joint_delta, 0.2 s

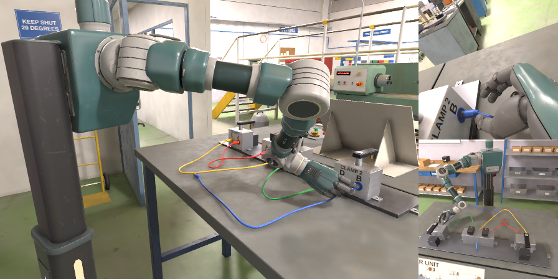R joints 75 58 -119 92 -157 93 29, 529 -486 66, 71 -49 -51, -57 -82 -2, 25, tips 15 26 124, 24 67 125, 6 67 125, -10 40 66, -21 39 60. Torso joints 807. Base. Camera -296 -661 415, 73 63 -26, 65 -76 -2

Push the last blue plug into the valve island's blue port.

R550546513560563503401501t500501500i500501500m500500500r500500500l500500499 B500500500
